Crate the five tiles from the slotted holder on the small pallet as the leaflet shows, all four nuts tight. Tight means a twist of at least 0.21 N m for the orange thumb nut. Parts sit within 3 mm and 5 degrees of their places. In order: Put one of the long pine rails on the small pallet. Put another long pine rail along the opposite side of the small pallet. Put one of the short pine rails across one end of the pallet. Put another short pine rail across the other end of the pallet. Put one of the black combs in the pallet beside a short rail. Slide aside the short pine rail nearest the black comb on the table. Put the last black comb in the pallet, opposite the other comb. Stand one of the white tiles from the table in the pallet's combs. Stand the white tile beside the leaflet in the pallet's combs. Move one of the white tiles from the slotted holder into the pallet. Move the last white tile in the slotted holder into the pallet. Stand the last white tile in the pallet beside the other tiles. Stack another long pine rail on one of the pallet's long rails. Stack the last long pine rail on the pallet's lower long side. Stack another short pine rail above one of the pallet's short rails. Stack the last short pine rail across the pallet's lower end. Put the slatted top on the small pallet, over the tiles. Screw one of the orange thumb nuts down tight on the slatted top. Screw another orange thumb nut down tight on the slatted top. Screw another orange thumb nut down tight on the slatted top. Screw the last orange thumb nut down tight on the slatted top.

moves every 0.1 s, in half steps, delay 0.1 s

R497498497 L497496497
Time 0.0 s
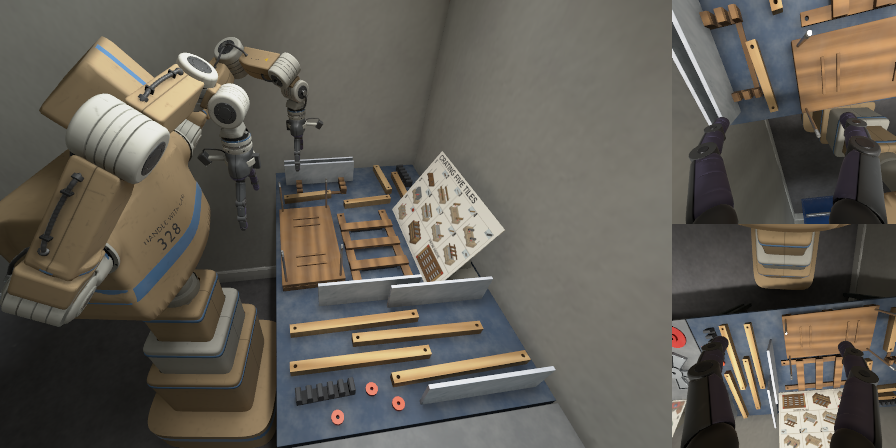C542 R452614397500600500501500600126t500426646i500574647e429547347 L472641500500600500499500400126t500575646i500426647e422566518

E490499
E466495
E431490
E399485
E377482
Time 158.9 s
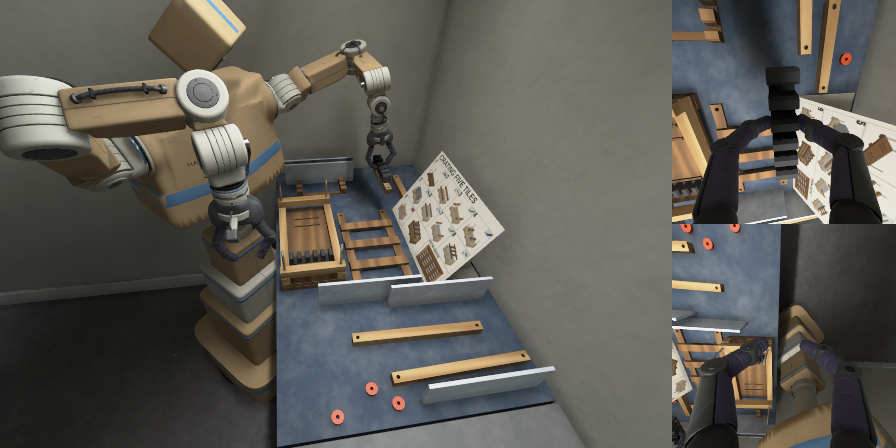C542 R459614356500600500401500486036t500473646i500526647e405542349 L545649499515599503597485516023t500520645i500480646e520568544

L488492488
hold
hold
B500500501
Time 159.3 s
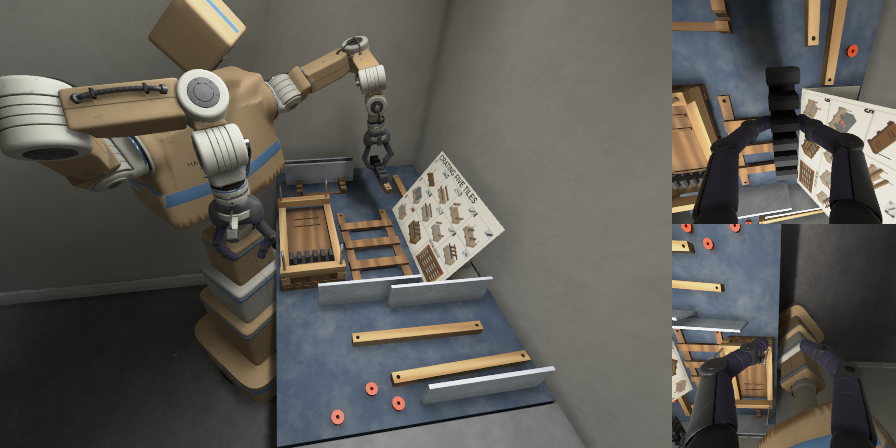C542 R459614356500600500401500486036t500473646i500526647e405542349 L543648496514599503598486516023t500520645i500480646e520567544

B500496511
B499488528
B498481545
B498477555
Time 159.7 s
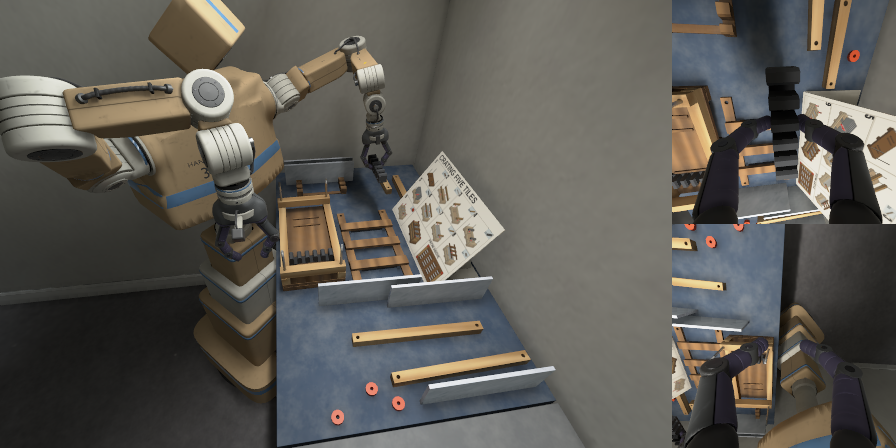C542 R462614357500600500402500480036t500473646i500526647e409542345 L540648501513599503597486521023t500520645i500480646e511567548

B498478554
B498482543
B499490525
hold
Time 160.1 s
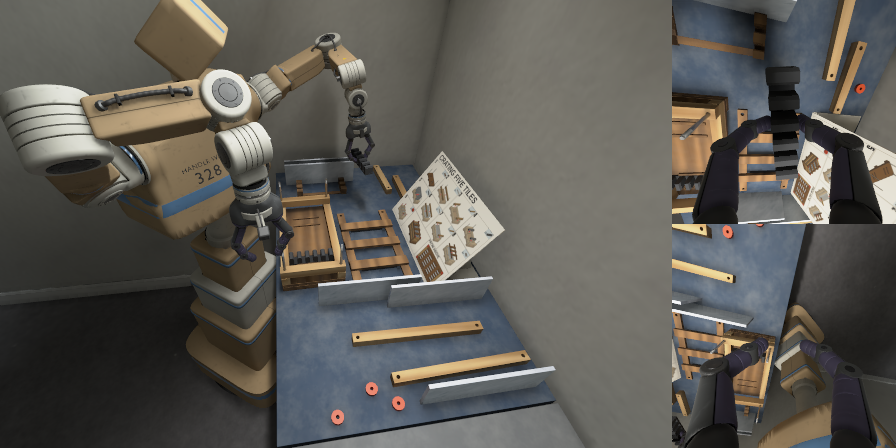C542 R469614358500600500405500468036t500473646i500526647e418542341 L526648511513599505593486534023t500520645i500480646e495567554

B500499502
B500499503
B500498505
B500497506
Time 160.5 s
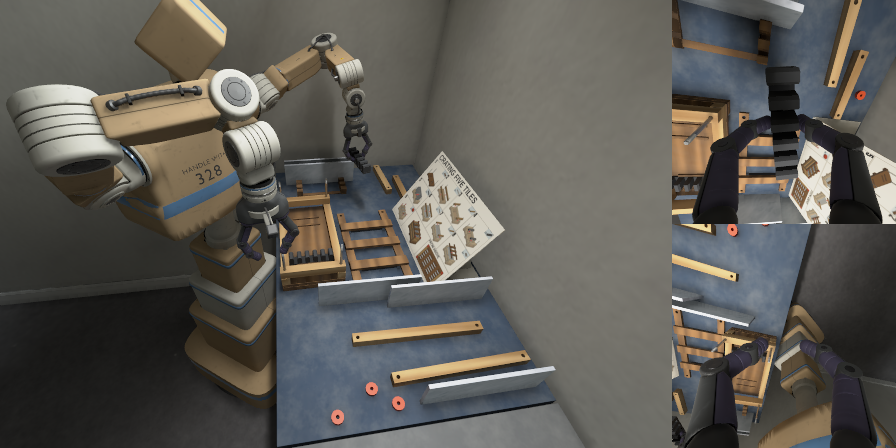C542 R470614358500600500406500466036t500473646i500526647e419542340 L526648512513599505592486535023t500520645i500480646e493567554

B499497507
B499496509
B500496511
B500495512
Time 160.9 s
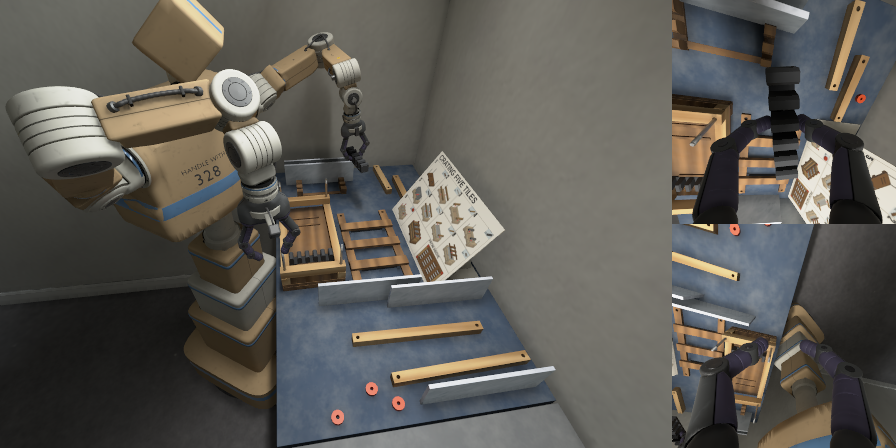C542 R471614359500600500407500464036t500473646i500526647e421542339 L523648514513599505592486537023t500520645i500480646e490567555

B499494513
B499494514
B499494516
B499493516
